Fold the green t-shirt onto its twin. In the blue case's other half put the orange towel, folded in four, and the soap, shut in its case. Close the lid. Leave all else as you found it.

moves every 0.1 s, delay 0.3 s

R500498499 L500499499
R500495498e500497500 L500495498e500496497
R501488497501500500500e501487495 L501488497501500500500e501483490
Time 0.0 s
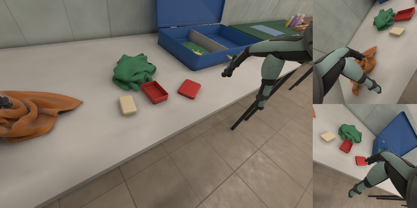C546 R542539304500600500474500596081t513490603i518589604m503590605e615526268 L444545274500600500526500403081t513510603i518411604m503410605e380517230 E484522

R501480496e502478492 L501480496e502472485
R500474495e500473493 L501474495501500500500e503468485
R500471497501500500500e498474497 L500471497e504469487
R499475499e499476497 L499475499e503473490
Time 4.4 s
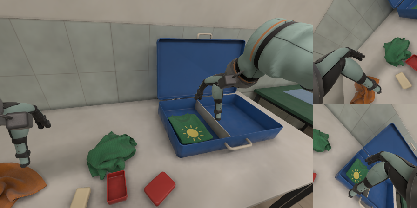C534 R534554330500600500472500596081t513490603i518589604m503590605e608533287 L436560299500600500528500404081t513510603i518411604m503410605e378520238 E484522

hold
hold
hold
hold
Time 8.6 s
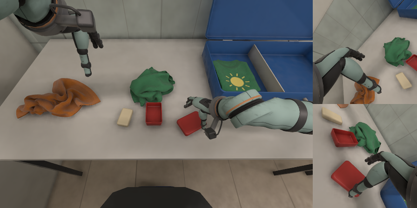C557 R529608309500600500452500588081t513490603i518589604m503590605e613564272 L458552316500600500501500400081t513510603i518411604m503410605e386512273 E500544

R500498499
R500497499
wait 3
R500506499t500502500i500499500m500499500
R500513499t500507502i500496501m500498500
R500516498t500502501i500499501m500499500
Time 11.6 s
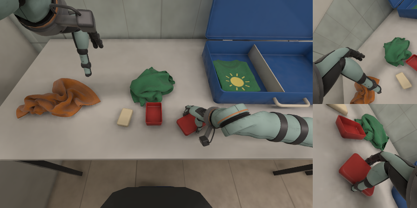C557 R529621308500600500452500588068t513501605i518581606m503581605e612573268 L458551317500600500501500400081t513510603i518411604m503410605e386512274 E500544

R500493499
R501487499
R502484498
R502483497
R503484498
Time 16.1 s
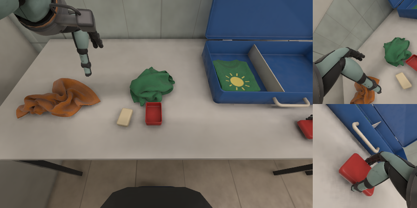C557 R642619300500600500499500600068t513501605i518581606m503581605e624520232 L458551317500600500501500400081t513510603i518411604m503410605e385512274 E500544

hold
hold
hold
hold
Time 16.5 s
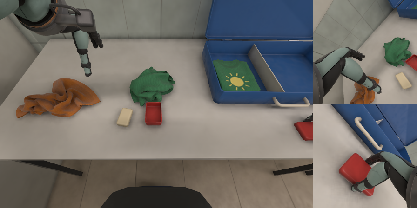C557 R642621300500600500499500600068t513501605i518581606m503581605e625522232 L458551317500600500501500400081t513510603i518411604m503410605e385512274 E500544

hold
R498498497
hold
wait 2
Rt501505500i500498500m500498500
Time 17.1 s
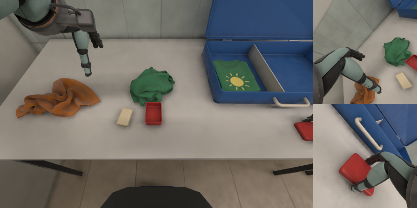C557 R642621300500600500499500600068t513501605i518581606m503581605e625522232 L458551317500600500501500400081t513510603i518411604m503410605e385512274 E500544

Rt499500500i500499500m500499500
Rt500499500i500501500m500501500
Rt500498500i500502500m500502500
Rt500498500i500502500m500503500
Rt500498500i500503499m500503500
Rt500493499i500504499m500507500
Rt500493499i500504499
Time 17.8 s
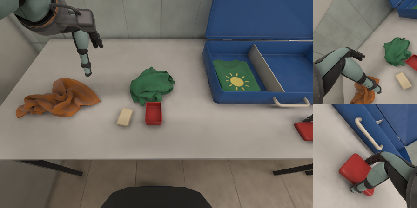C557 R642621300500600500499500600072t513498605i518583606m503583605e625522232 L458551317500600500501500400081t513510603i518411604m503410605e385512274 E500544

Ri500503499
Rt500497499
Ri500501500
hold
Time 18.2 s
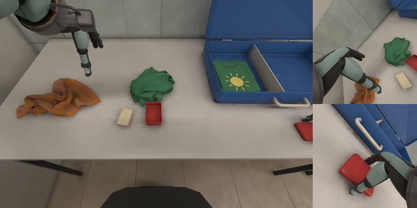C557 R642621300500600500499500600081t512491604i518588605m503589605e625522232 L458551317500600500501500400081t513510603i518411604m503410605e385512274 E500544

hold
hold
hold
hold
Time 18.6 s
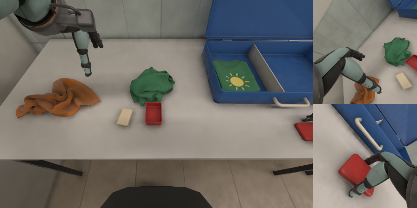C557 R642621300500600500499500600081t512490603i518588605m503590605e625522232 L458551317500600500501500400081t513510603i518411604m503410605e385512274 E500544

R498493498
R497483498
R496477498
R496476498
R497481498
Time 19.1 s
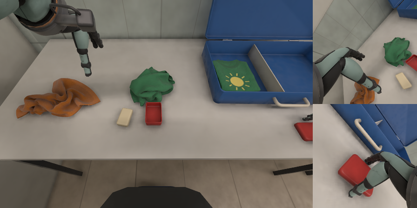C557 R641618300500600500499500600081t512490603i518589604m503590605e624519232 L458551317500600500501500400081t513510603i518411604m503410605e385512274 E500544

R498490498
hold
hold
hold
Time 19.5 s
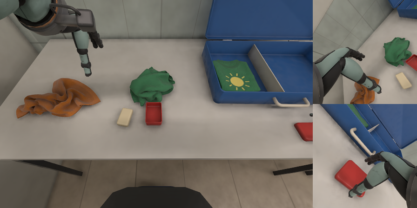C557 R640611300500600500499500600081t512490603i518589604m503590605e621514232 L458551317500600500501500400081t513510603i518411604m503410605e386512274 E500544

R493497499500498500500
R486495500500497500500
R481494500500496500500
R479494500500495500500
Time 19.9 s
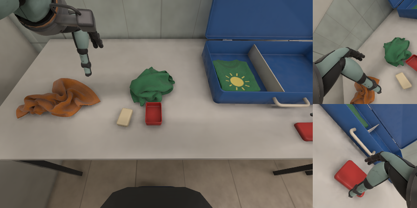C557 R639611300500600500498500600081t512490603i518589604m503590605e621513231 L458551317500600500501500400081t513510603i518411604m503410605e385512274 E500544

R476494500500494500500
R474493500500494500500
R472493501500493500500
R470493501500492501500
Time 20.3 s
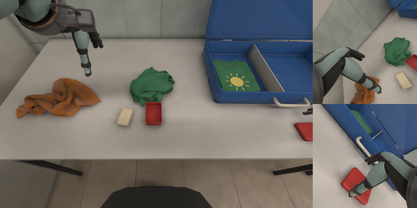C557 R630609301500600500491500600081t512490603i518589604m503590605e619510231 L458551317500600500501500400081t513510603i518411604m503410605e385512274 E500544

R469493501501492501500
R467493501501492500500
R466492501500491500500
R465493502500491500500
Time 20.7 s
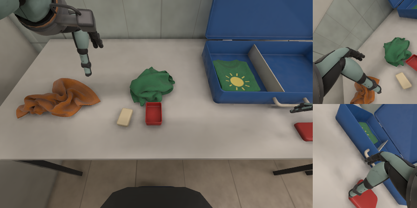C557 R618606302500600500479500598081t512490603i518589604m503590605e617508231 L458551317500600500501500400081t513510603i518411604m503410605e385512274 E500544

R464493503500491501500
R464493502500490501500
R464494502500490500500
R463494502500490500500
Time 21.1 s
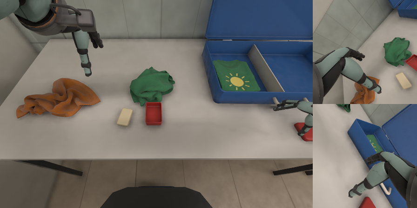C557 R600604303500600500464500593081t512490603i518589604m503590605e615504234 L458551317500600500501500400081t513510603i518411604m503410605e386512274 E500544

R463494502500490501500
R464495503500490501500
R464495503500490501500
R464496502500490501500
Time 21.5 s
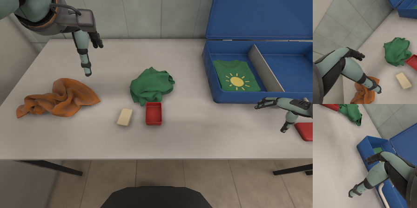C557 R586602304501600500452500588081t512490603i518589604m503590605e611502240 L458551317500600500501500400081t513510603i518411604m503410605e386512274 E500544

R466497502501490500500
R467497503501490500500
R466498503500490501500
R466498504500489501500
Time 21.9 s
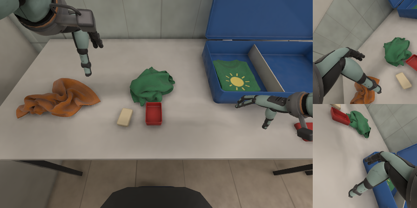C557 R570601306501600500439501579081t512490603i518589604m503590605e607501247 L458551317500600500501500400081t513510603i518411604m503410605e386512274 E500544

R464499505500488501500
R463500504500488501500
R472499502501491501500
R483499502501494501500
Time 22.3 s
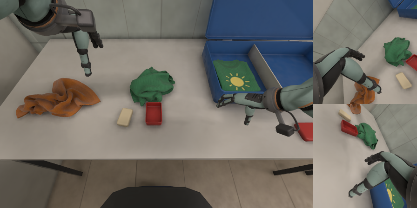C557 R554601308500600500426501568081t512490603i518589604m503590605e601501257 L458551317500600500501500400081t513510603i518411604m503410605e386512274 E500544

R489499501500496500500
R489499500500496500500e497504508
R488499501500496501500e501508507
R488499502500496500500e502509507
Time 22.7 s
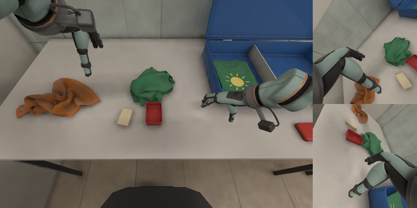C557 R545601309500600500419500559081t512490603i518589604m503590605e597501263 L458551316500600500501500400081t513510603i518411604m503410605e386512273 E500544

R486499501501495500500e502510508
R475500502501491500500e503518514
R463501504500487500500e504531521
R458502505500486500500e509547523
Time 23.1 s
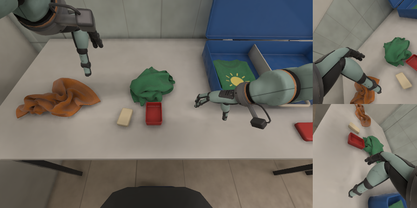C557 R539602310500600500415500553081t512490603i518589604m503590605e597504265 L458551316500600500501500400081t513510603i518411604m503410605e386512273 E500544

R467501504501489501500e510548518
R486499503501495501500e507527508
hold
hold
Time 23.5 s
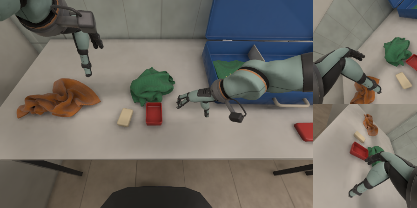C557 R523603312501600500407501536081t512490603i518589604m503590605e599521274 L458552317500600500501500400081t513510603i518411604m503410605e386512273 E500544

hold
hold
hold
hold
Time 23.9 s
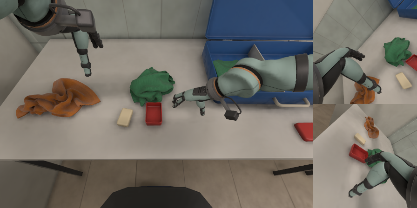C557 R523603312500600500406500535081t512490603i518589604m503590605e600522274 L458551316500600500501500400081t513510603i518411604m503410605e386512274 E500544

R500499499
hold
R500499499
hold
hold
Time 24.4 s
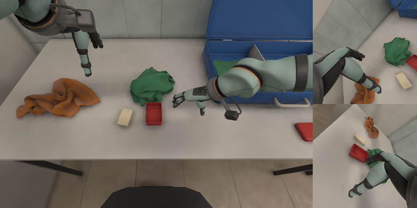C557 R523603313500600500406500535081t512490603i518589604m503590605e600523274 L458551316500600500501500400081t513510603i518411604m503410605e386512273 E500544

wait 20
R502489498500501500500e499493497
R503477498500503500500e501484492
R505470497500505500500e502480488
R505468497500506500500e501477486
R504472497500505500500e500482488
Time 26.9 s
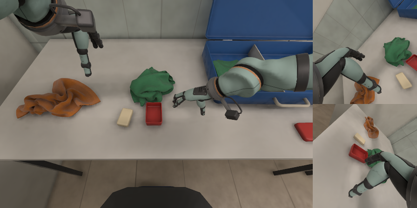C557 R523600312500600500407500537081t512490603i518589604m503590605e600519272 L458551316500600500501500400081t513510603i518411604m503410605e386512273 E500544

R503480498500503500500e501489491
R502489499
hold
hold
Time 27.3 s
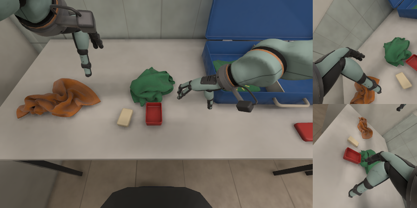C557 R525587312500600500410500544081t512490603i518589604m503590605e601511266 L458551316500600500501500400081t513510603i518411604m503410605e386512274 E500544

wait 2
R500498499
R501496500500500501500
R504492500501501503500e504498495
R507489501503502505500e506496490
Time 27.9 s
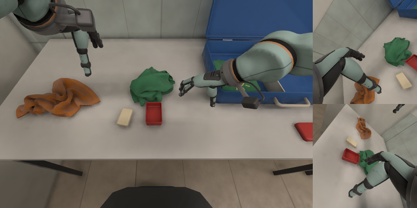C557 R526586312500600500410500544081t512490603i518589604m503590605e602510266 L458551316500600500501500400081t513510603i518411604m503410605e386512273 E500544

R508485502504502508500e509497487
R510481504505503510500e513498483
R513476506507505511500e515499480
R516473508509507513500e516501477
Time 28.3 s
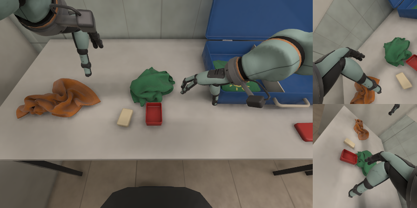C557 R528583313494600503411493546081t512490603i518589604m503590605e605509261 L458551316500600500501500400081t513510603i518411604m503410605e386512273 E500544

R519470511511509515500e519505474
R523469513513512516500e520510473
R527470515513516516500e521514472
R532473515512519516500
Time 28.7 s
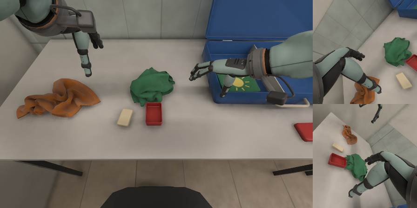C557 R533572317476596516419471551081t512490603i518589604m503590605e613510250 L458552317500600500501500400081t513510603i518411604m503410605e386512274 E500544

R535480513511520515500e521527476
R535489511507522513500e520533480
R534502508501522511500e518539484
R527514504496519509500e515543490
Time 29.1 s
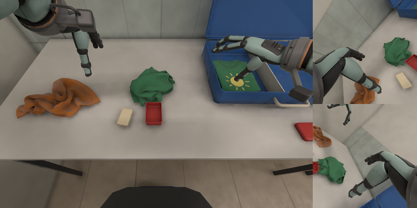C557 R546559325460582542444442560081t512490603i518589604m503590605e622519238 L458551317500600500501500400081t513510603i518411604m503410605e386512274 E500544

R515525502491515507500e511547500
R500532500486509503500e506549512
R486533500484501499500e500548522
R474529501484494496500e495541531
